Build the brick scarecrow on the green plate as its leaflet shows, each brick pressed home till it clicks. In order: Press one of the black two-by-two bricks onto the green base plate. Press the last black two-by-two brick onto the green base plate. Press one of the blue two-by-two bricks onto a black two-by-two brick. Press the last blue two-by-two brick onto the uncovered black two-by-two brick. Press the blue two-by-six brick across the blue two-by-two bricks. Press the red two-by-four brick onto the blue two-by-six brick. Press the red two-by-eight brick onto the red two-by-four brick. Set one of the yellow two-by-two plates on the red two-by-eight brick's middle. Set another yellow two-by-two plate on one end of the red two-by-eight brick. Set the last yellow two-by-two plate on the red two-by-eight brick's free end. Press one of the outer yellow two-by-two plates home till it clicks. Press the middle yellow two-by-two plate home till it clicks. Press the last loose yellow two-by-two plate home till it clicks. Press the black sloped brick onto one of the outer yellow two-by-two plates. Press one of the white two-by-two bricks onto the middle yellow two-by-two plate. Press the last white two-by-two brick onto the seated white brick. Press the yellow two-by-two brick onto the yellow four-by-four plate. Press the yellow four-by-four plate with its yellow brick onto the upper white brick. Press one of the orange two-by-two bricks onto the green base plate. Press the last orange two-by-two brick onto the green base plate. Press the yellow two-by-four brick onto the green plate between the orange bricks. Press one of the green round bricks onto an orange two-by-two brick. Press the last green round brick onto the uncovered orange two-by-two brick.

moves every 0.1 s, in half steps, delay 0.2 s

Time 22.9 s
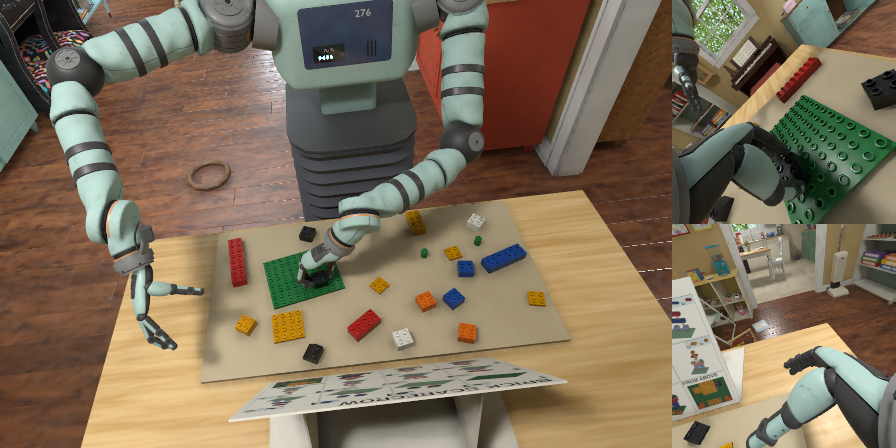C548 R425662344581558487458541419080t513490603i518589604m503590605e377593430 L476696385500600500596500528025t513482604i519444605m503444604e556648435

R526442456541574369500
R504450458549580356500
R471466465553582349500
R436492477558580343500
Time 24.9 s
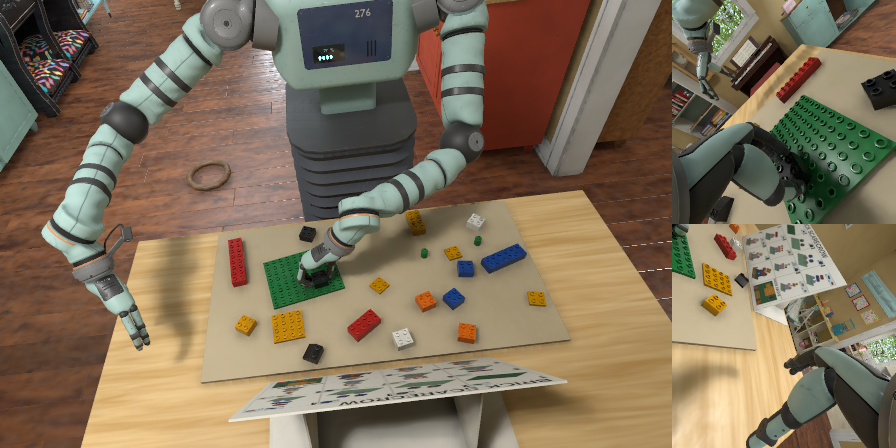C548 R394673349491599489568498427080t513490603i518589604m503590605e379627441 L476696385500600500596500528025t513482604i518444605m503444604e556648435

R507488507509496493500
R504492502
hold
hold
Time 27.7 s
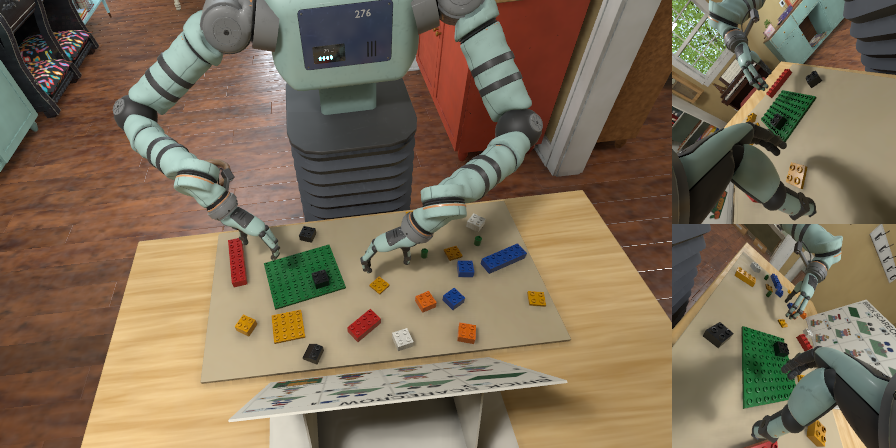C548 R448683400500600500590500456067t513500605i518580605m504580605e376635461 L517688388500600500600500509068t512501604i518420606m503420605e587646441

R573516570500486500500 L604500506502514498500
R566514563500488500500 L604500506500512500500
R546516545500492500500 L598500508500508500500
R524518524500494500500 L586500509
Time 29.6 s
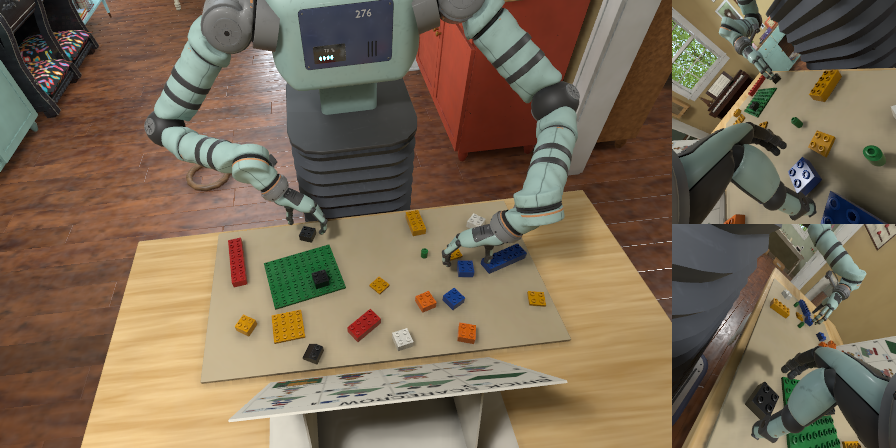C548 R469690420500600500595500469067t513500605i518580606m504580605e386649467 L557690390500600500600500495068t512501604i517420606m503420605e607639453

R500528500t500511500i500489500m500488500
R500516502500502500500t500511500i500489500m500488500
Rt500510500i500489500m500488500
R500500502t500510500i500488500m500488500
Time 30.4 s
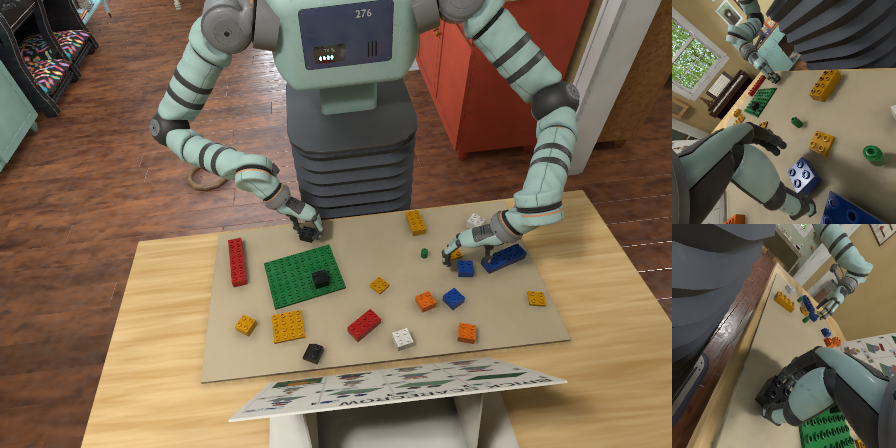C548 R469696420500600500595500468028t513518605i518559606m504559606e388650469 L557690390500600500600500495068t512501604i517420606m503420605e607639453

R493470469500484500500t503529489i499482493m500490496e493482453
R488482444500474500500t503528490e493474431
R485490430500470500500t503529489i499481493m500488496
R487492428500468500500
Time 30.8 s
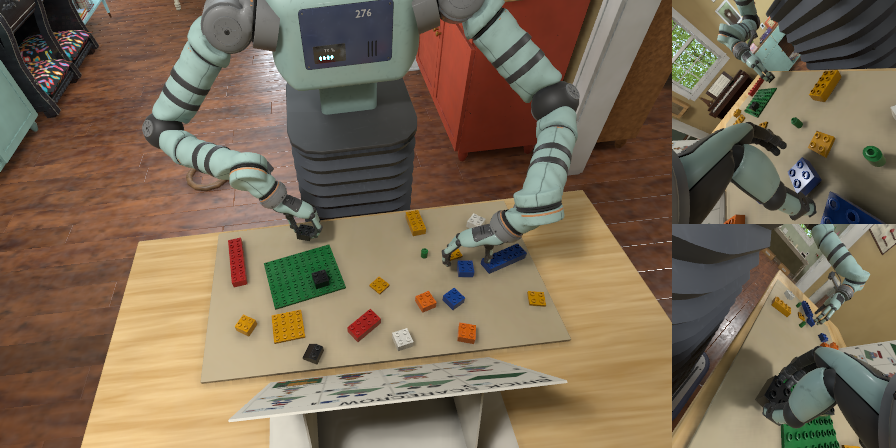C548 R468691417500600500597500474026t513519604i518557605m503558605e386648463 L557690390500600500600500495068t512501604i517420606m503420605e607639453

R487492428500468500500
R487490428500468500500t502528490m501489496
R489490429500468500500t502526491i500482494
R493492433500468500500t502525492i500483495m501490497
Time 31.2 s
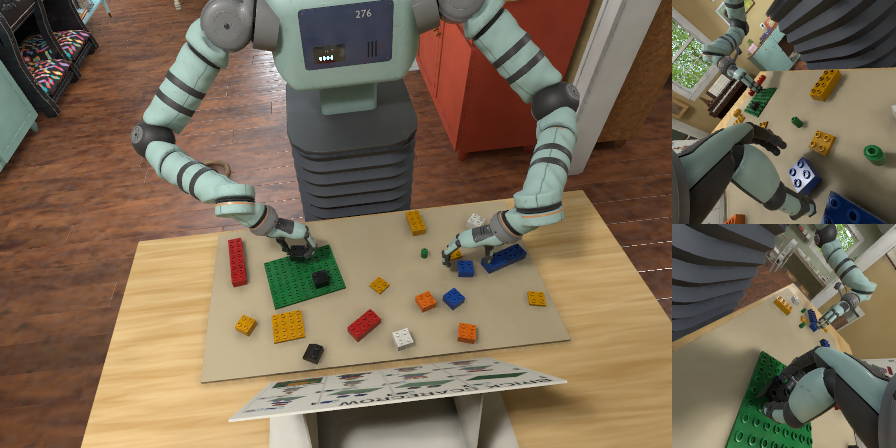C548 R465690398500600500600500501025t513519604i517557605m503557605e388642446 L557690390500600500600500495068t512501604i517420606m503420605e607639453

R494496441500470500500t501523493i500484495m501491497
R495500451498474500500t501522493i500485495
R499512472498484500500t501521494i500485496
R499522490i500486496m500491497
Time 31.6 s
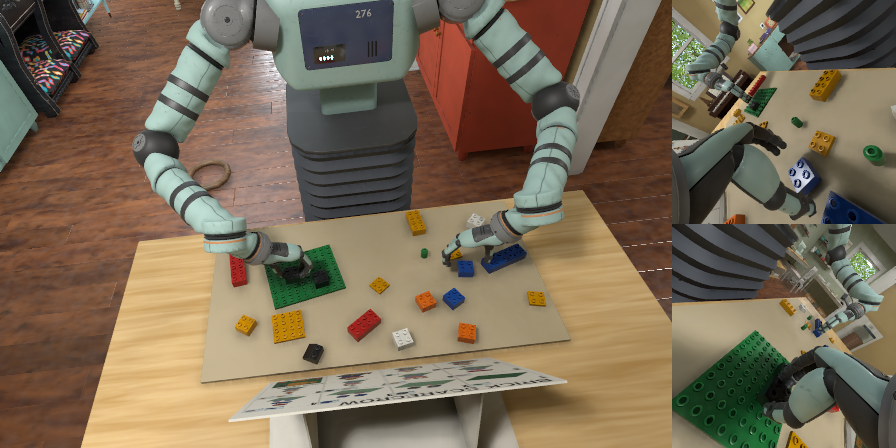C548 R463689384500600501597499525026t513519604i517557605m504558605e395638432 L557690390500600500600500495068t512501604i517420606m503420605e607639453

R498514500498498502500t501521494
Rt501521494i499487496
R500498502
Rt502523493i499486495
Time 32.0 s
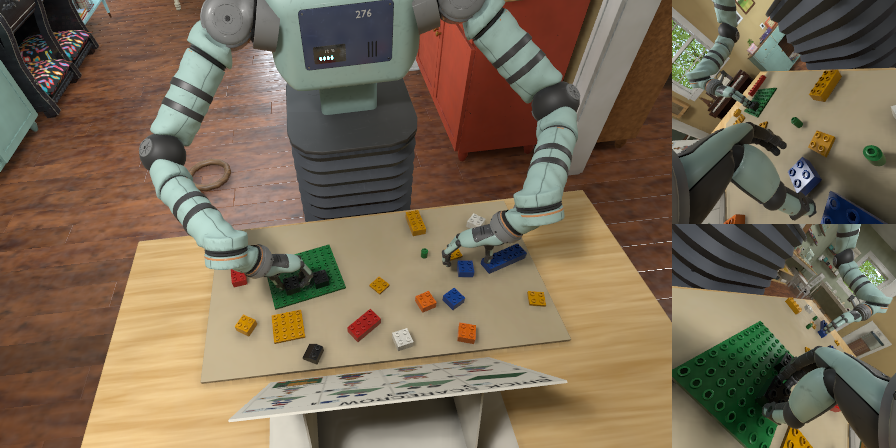C548 R463693381500600500595500531026t513519604i518557605m503557605e399639429 L557690390500600500600500495068t512501604i517420606m503420605e607639453

Rt502524493i499485495
Rt502525492i499484495m500490497
hold
hold
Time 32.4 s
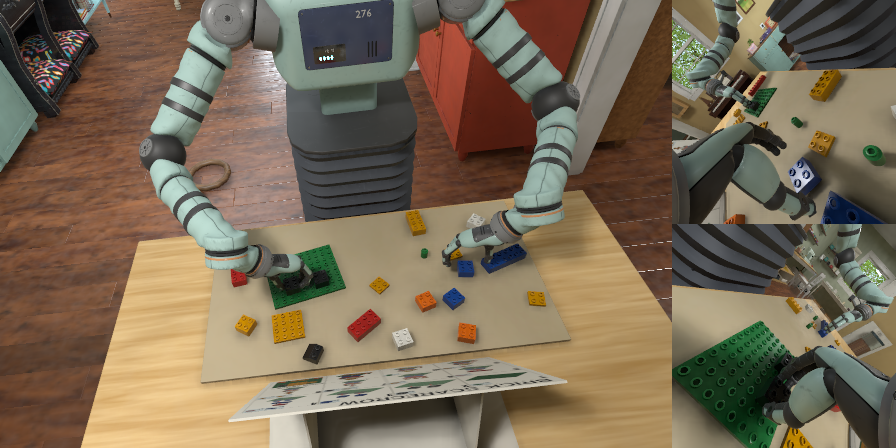C548 R463693381500600500595500530026t513519604i518557605m503557605e399639429 L557690390500600500600500495068t512501604i517420606m503420605e607639453

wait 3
Rt502524492i500485495
hold
hold
R498502504498498498500
R498506504496496496500
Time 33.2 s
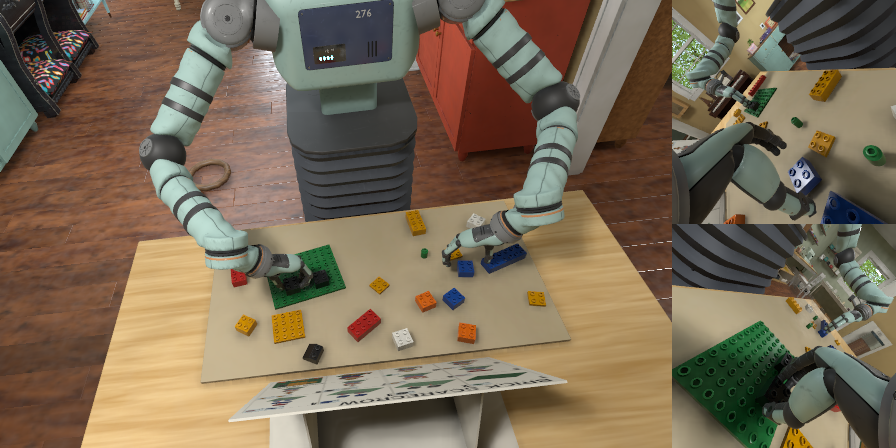C548 R463693381500600500595500530026t513519604i518557605m503557606e399639429 L557690390500600500600500495068t512501604i517420606m503420605e607639453

R500504502
hold
hold
R502498504
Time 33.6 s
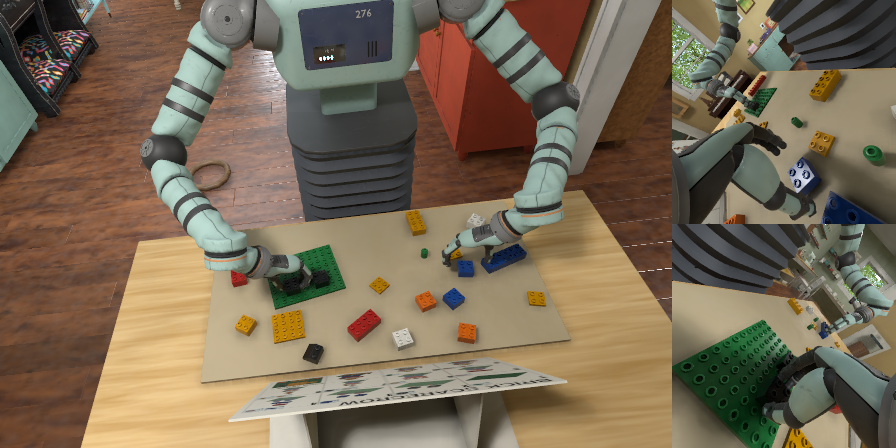C548 R463694381502600498595499532026t513519604i518557605m503557606e399640430 L557690390500600500600500495068t512501604i517420606m503420605e607639453

R499498506
hold
R496498502
R496498500
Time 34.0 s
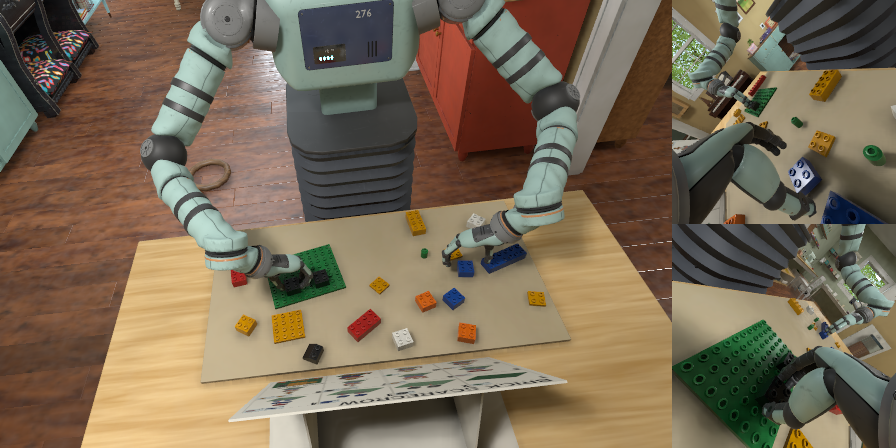C548 R463694381502600498595499532026t513519604i518557605m503557606e399640430 L557690390500600500600500495068t512501604i517420606m503420605e607639453

R498500500
R502502502
R502506502
R500512502
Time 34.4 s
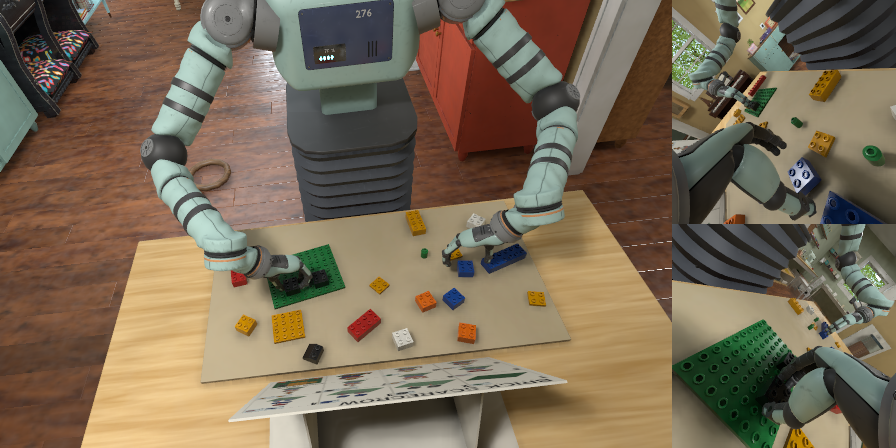C548 R462694381502600498595499532026t513519604i518557605m503557606e399640430 L557690390500600500600500495068t512501604i517420606m503420605e607639453

R500514502
R500512502t501526492i499484495m501490496
R500512502
Rt501528491
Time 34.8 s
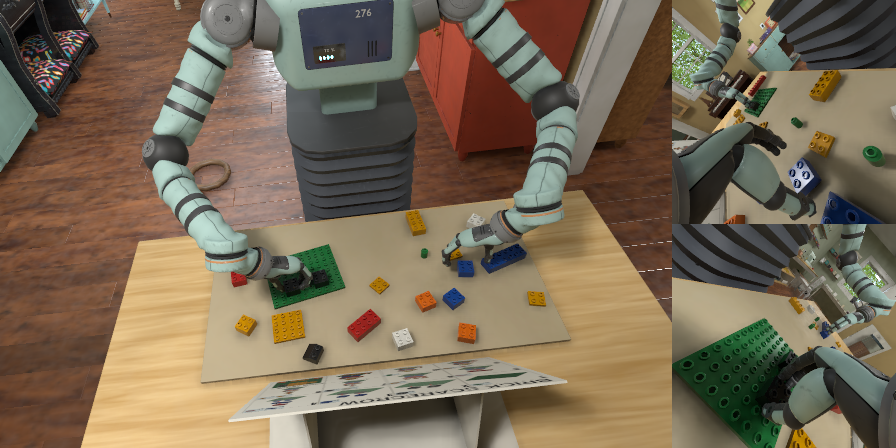C548 R463696381502600498595499532026t513518604i518556605m503556605e400640430 L557690390500600500600500495068t512501604i517420606m503420605e607639453

Ri500484495
hold
R500510502t501522494i500487496m500493497 L500500500t500496500i500502500m501503500
R500504502t500508499i499496499m500497499 L500516500500502500500t500491500i500507500m501509500
R500498504t500499500i499501500m500501500 L500530500t500487500i500511500m500512500
R500494502t500499500i499501500m500501500 L500526500t500488500i500510500m500512500
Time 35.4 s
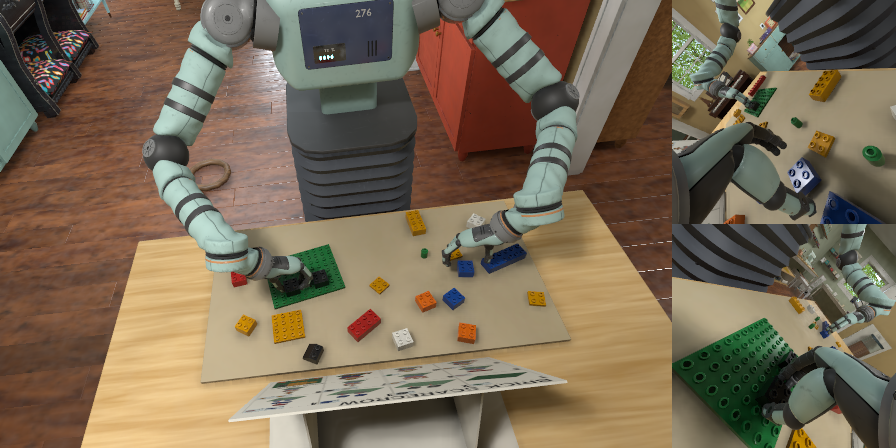C548 R463696381502600498595499532026t513518604i518556605m504556605e400640430 L557691390500600500600500495067t513500604i517421606m503421605e607639453

R498490502t500499500i500502500m500502500 L500516502t500489500i500510500m500512500
R498470502500504500500t500499500i500502500m500502500 Lt500490500i500511500m500512500
R498454502500508500500t500496500i500506500m500507500e486488503 L500498504t500490500i500512500m500507500
R492456499500518498500t500491500i500512500m500512500 Lt500497500i500506500m500505500
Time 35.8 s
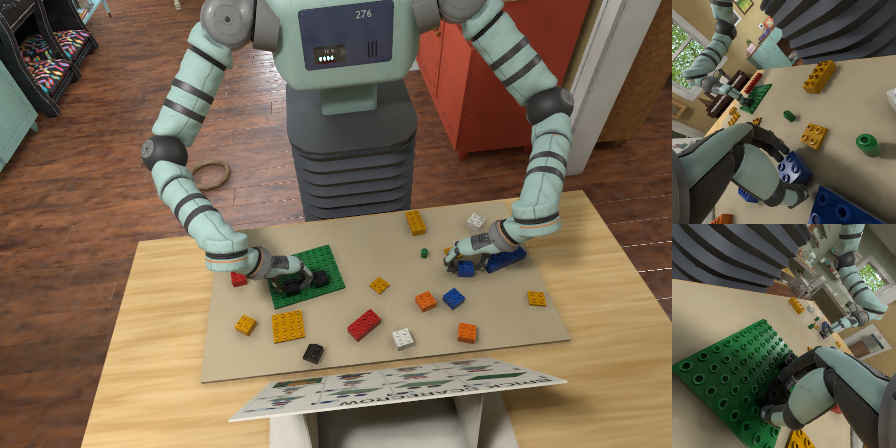C548 R463695381502600498595499532030t513515604i517558605m503558605e399640430 L557697390500600500600500494039t513486604i517433606m504436605e604641453

R486464495500530498500t500490500i500513500m500513500 L500494502t500497499i500504499m500502499
R487474493502534500500t500493500i501509500 L496476502t501485496i500510497m500506498
R487480493502534500500t500497500 L484458500500498500500t503474492i500516495m500509497
R485484492500536500500 L452462499500494500500t503471490i499518494m500510497
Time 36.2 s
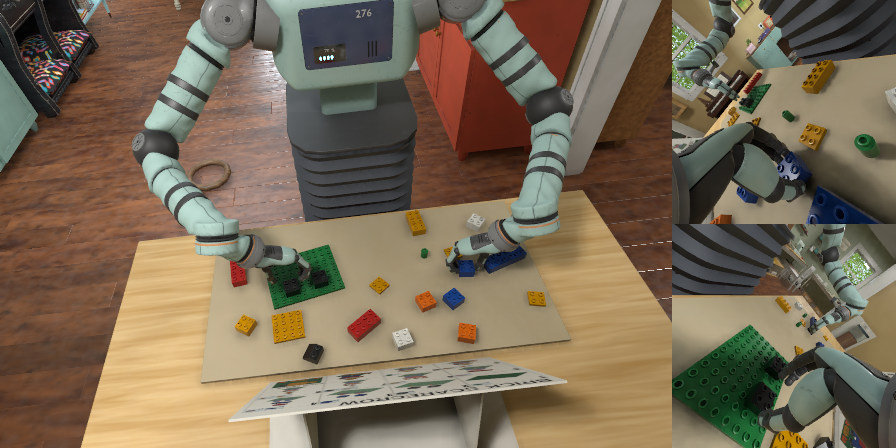C548 R461686380502600498598499518049t513508605i517569605m503569605e394637432 L557697390500600500600500494029t513483605i517441606m503442606e604641453

R485484492500536500500 L422472498500490500500t503470489i499519493m500511496
R485484492500536498500 L404480496500488500500
R485484492500534498500 L398488496500486500500e454522473
R485484492502534500500 L398490498500486502500t503472490i500519494m501511496e448524475
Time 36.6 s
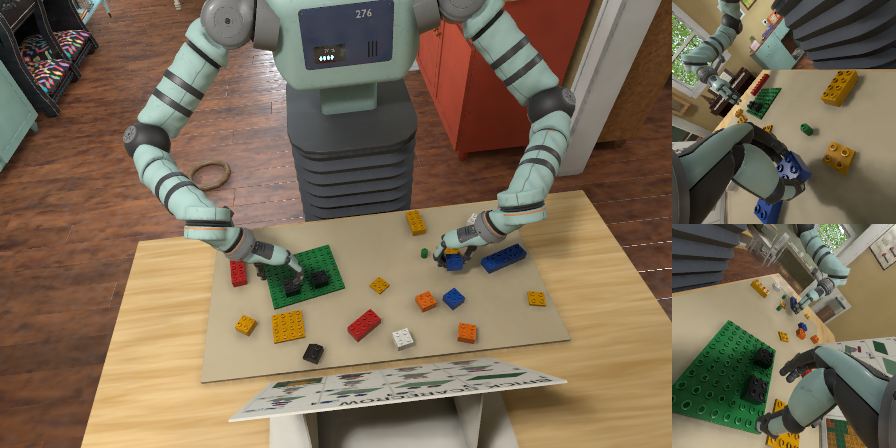C548 R458683378501600499600499490056t513505605i518573605m503573605e389636436 L547689389500600500600500498026t513481604i517442605m503442605e604640450

R487482493502536500500 L398488498500486502500t502473491i500518495e446518472
R487482493500536500500 L398490498500486500500t502475492i499517495m501510497e443514470
R486484495500534500500 L400490496498486500500t502477493i499515495m500509497e439514472
R486484495500534500500 L400488496498486502500t502479493i499514495
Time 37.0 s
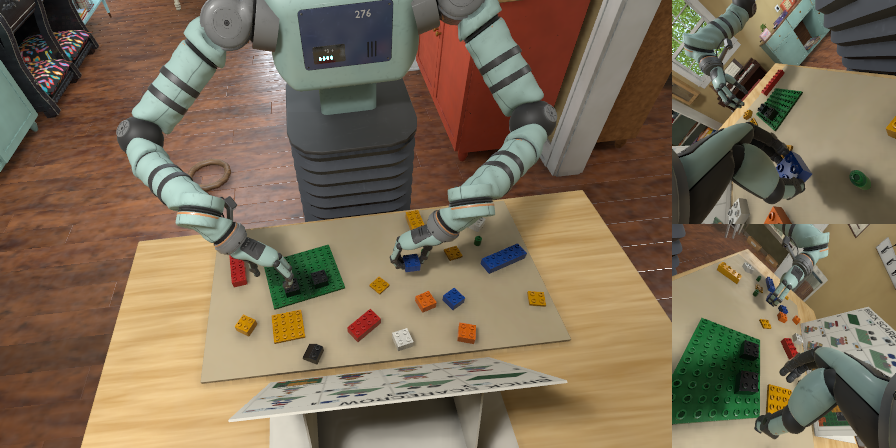C548 R454679376501600500593499464056t513505605i518573605m503573605e385634439 L524687388500600501600500509026t513481604i518442605m503442605e593644444

R487484493500536502500 L398488498498486502500t502480494i500513496m500508497
R487484493500536502500 L398490498498488500500t502481495i499512497
R487482493500534500500 L402490498500488500500t502479494i499513496
R488482495500534500500 L406492499500486502500t502477493i499514496m501508497
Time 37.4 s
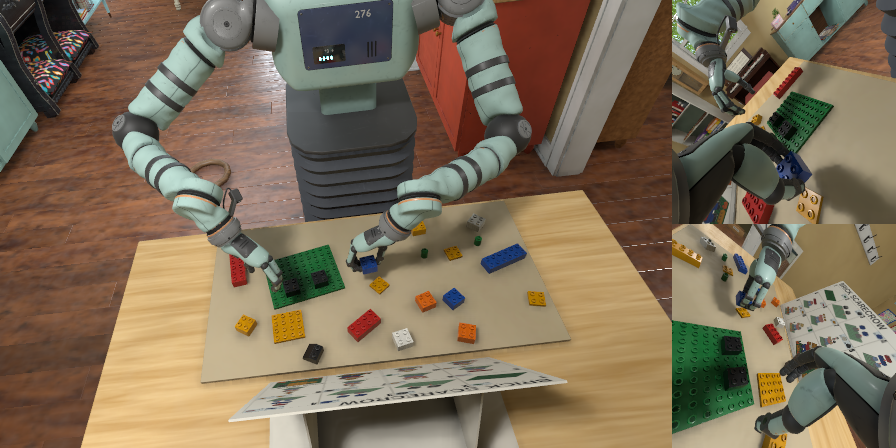C548 R451676374501600500580499440056t513505605i518573605m503573605e383633442 L501686387500600500598500520026t513481604i518443605m503443605e578646437

R488486495500530500500 L416496498498488502500
R492496497500522500500 L448510499t502475492i500516495m501509497
R498506500500514502500 L480524502498498500500t502474492i500517495m500510497
R502504500 L498518502
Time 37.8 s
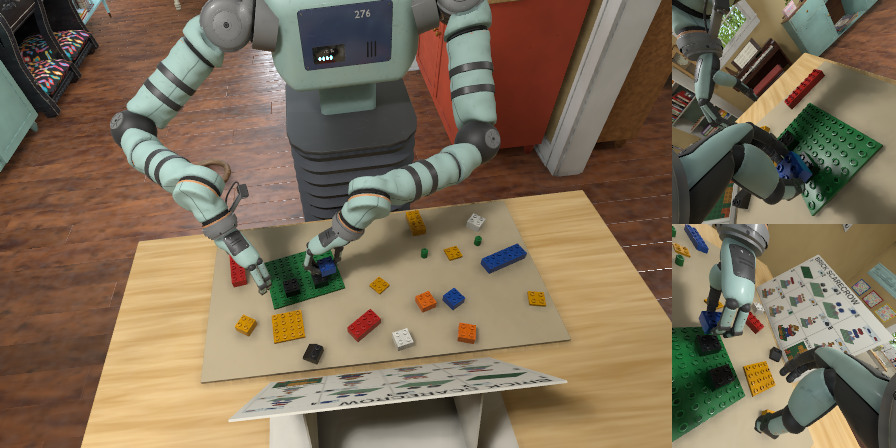C548 R448674373501600500564500423056t513505605i518573605m503573605e382633443 L481685386500600501596499528026t513481604i517442605m503443605e562646432

hold
R502498502500500500500 Lt502475492i499516495
Lt502477493i499515496m501509497
Lt502478494i499514496m501508497
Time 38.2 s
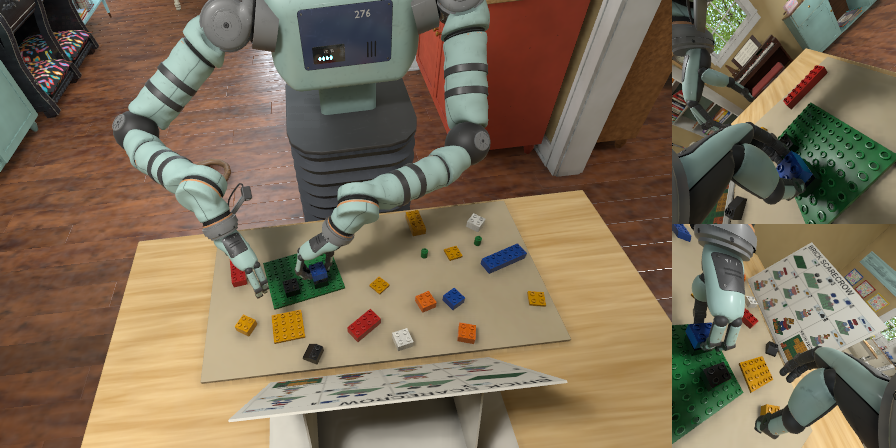C548 R447675372500600500557500418056t513505605i518573605m503573605e382634443 L477688386501600500596499530026t513481604i518443606m503443606e559647433

Lt502479494
Li500513496m500508497
Lt501480494
Li500512496
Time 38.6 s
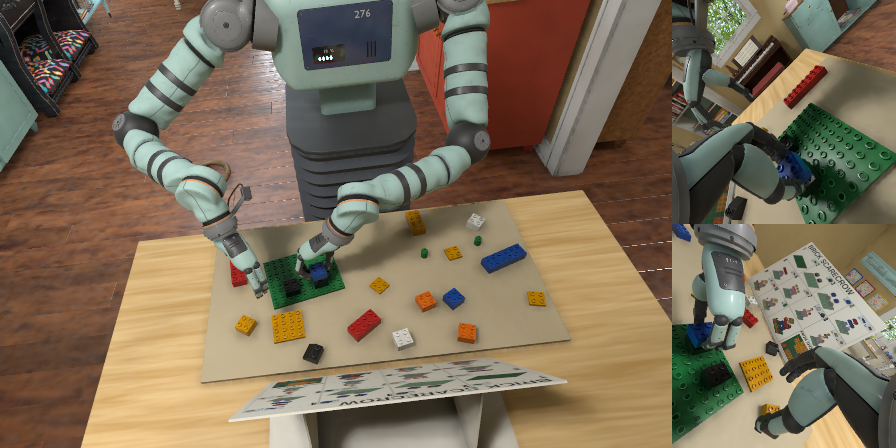C548 R447675372500600500557500418056t513505605i518573605m503573605e382634443 L476688386501600500596500530026t513481604i517443606m504443606e559647433

hold
R504496502 Lt502477493i500514496
L504496502t502475492i499515495m500509497
Lt502474491i499516495
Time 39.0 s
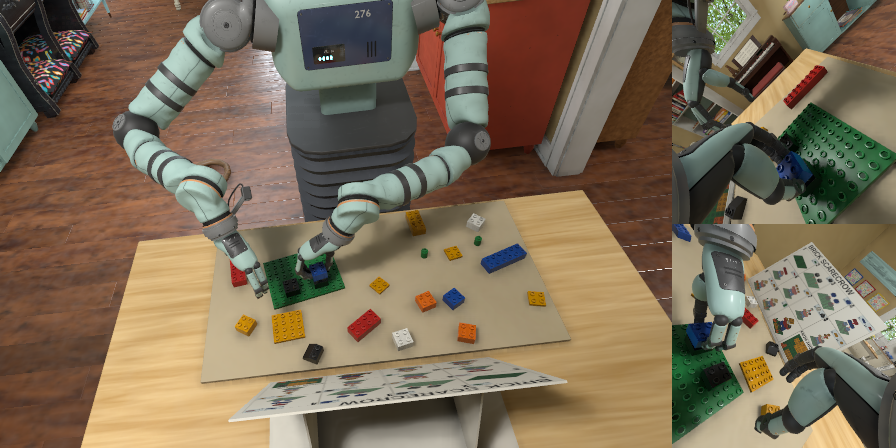C548 R447675372500600500557500418056t513505605i518573605m503573605e382634443 L477688386500600500596500530026t513481604i518443605m504443605e559647433

Lt502474492
hold
hold
L502500502498502500500t502477493i500515496
L502504500496506502500
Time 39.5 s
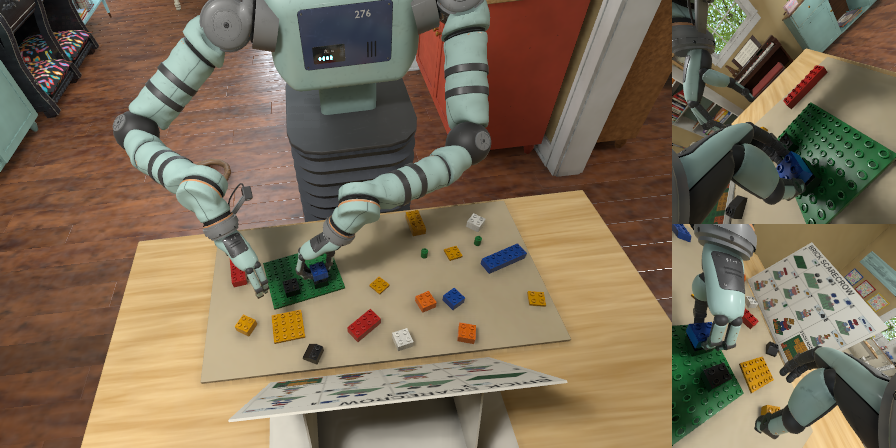C548 R447675372500600500557500418056t513505605i518573605m503573605e383634443 L477688386500600500596500530026t513481604i517443605m503443605e559647433

L502504500t502478494i500514496m501508497
L502502500t502479494i500513496
Lt502480494m500508497
Li499512496
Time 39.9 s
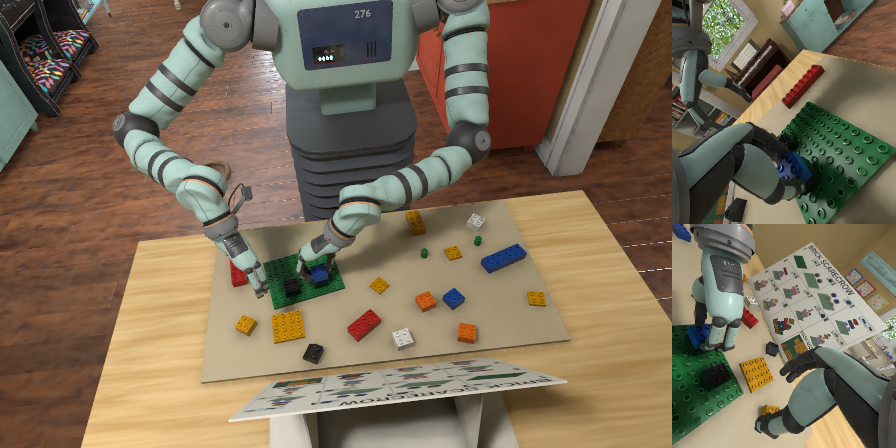C548 R447675372500600500557500418056t513505605i518573605m503573605e383634443 L477690386500600498596501527026t513481604i518443606m504443605e559647433

hold
L504498504t502476493i499514496
L502498504t502474491i499515495m501509496
L500498504t502473491i499516495
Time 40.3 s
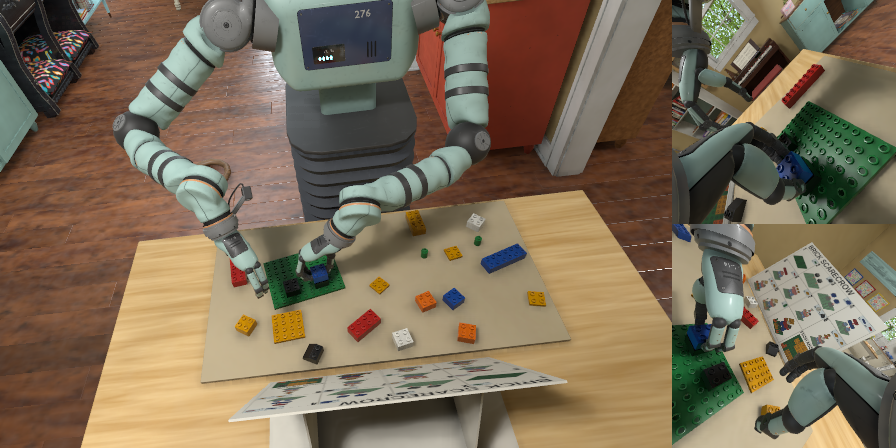C548 R447675372500600500557500418056t513505605i518573605m503573605e383634443 L477690385500600498596501527026t513482604i518443605m503443605e559647433

L498498502
L498498500m500510497
L500500500
L502502502t503474491i500516495m500509497
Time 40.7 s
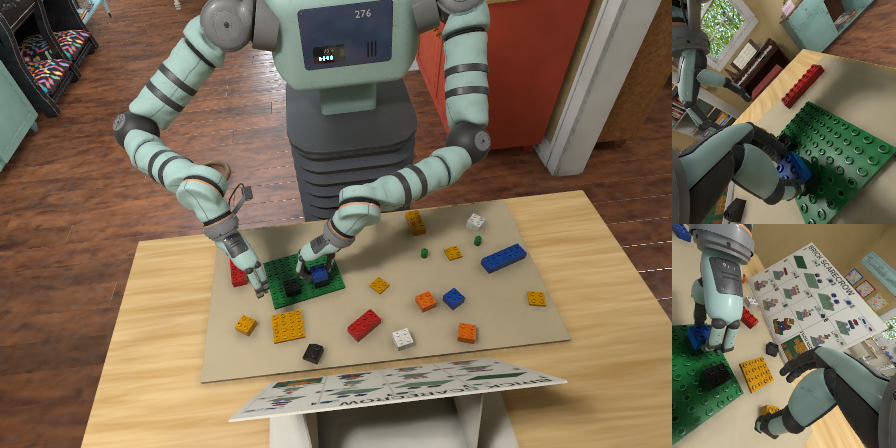C548 R448675372500600500557500418056t513505605i518573605m503573605e383634443 L477690386500600498596501527026t512481604i517443605m504443605e559647433

L504506502t502475492i500515495
L504512502
L502514502t502476493i500514496
L502514502
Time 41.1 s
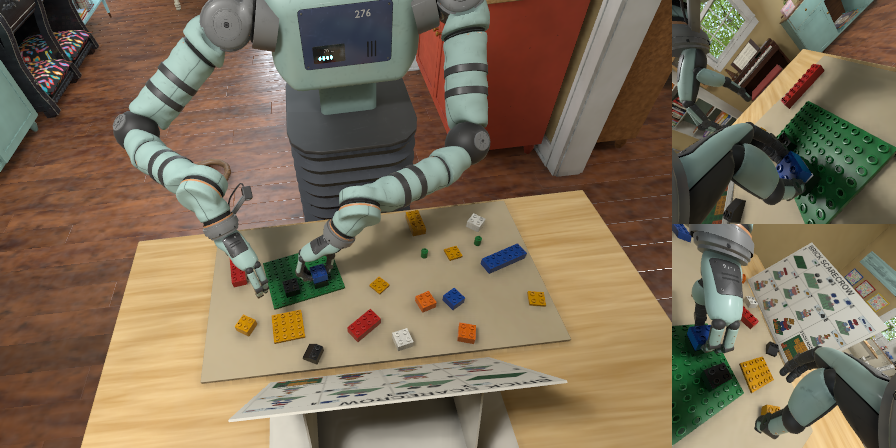C548 R447675372500600500557500418056t513505605i518573605m503573605e383634443 L477690386500600498596501527026t512481604i517443605m504443605e559647433

Lt502475492i500515496
Lt503474492i500517495
hold
hold
R512498501t500495500i500506500m500506500 L502504502t501486497i499509498m500505499
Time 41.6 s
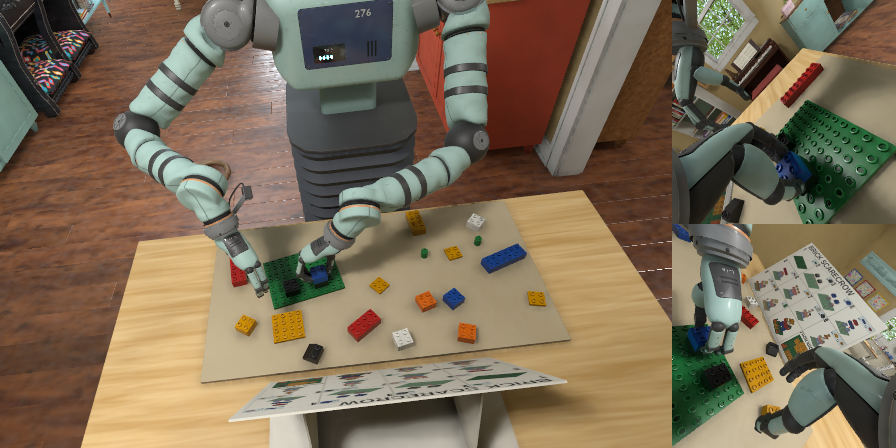C548 R448675372500600500557500418056t513505605i518573605m503573605e383634443 L477691385499600498596501527025t512482604i518443605m504443605e558647434

R522500502t500494500 L502498504t499500500i499500500m500500501
R524500500i500505500 L502496504t500501500i500499500m500499500
R524498500 L504490502t500501500i500498500m500498500
R530498503e521518490 L508470503t500501500i500498500
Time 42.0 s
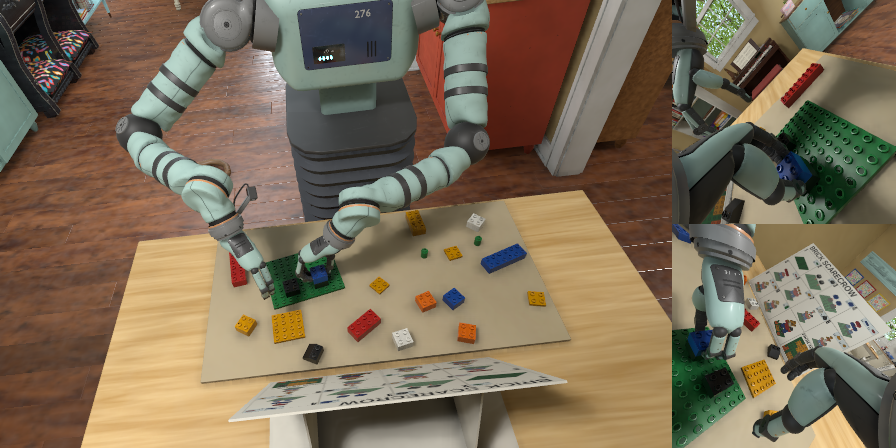C548 R450675372500600500557500418065t513500605i518578605m503578605e384635442 L476691386500600498596501527028t512483605i517442605m503442606e558647434

R536500504 L516454506500496500500t500502500i500498500m500498500e516496500
R542502504 L549458509500488500500t500507500i500492500m500492500
R544502502 L581468512500480502500t500511500i500487500m500486500
R546502501 L599480516500474502500i500489500
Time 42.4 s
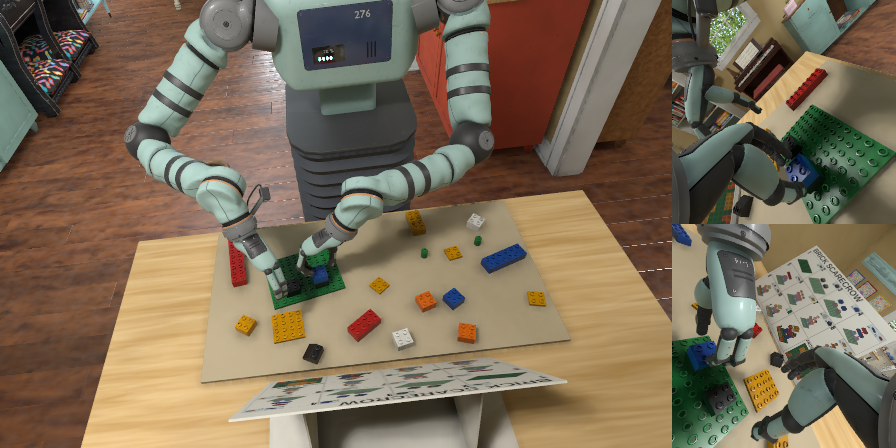C548 R457676372500600500557500418068t513499605i518580605m503579605e388638440 L479684386500600498595501530033t512485605i517439606m503440605e561647433

R546504503 L605488517502474500500
R544502502 L605490517502474500500
R544502502 L605490517502472498500e575504550
R544502502 L605490517502472498500e571500553
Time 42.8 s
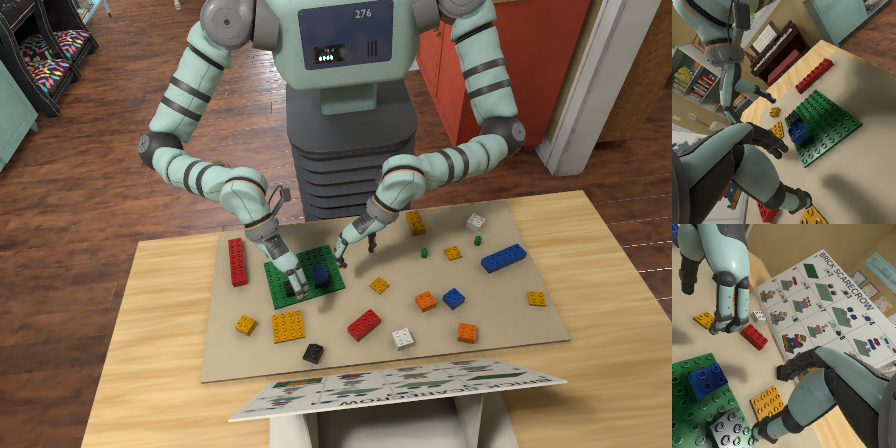C548 R466677372500600500557500418068t513499605i518580605m503579605e395642436 L498681389499600498589502545055t512495605i517428606m503427605e578649441

R548504501 L605490515502474500500e571492555
R570506501 L607490515502474500500e569486557
R594510501 L607490517502474498500e565482557
R602512500 L605488517502472498500e560478558
